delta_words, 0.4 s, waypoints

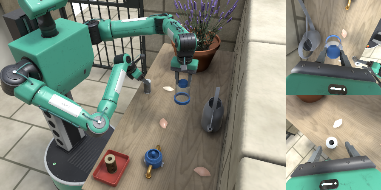R -38 861 1110, 50 82 27, 48 -1 -88, 80. L 150 695 861, 1 100 0, -94 1 35, 44. Camera 974, -3 66 75, 100 5 0

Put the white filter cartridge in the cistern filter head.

R right 2 down 6 away 1 tipaway 0 L right 0 tipaway 0 close 10
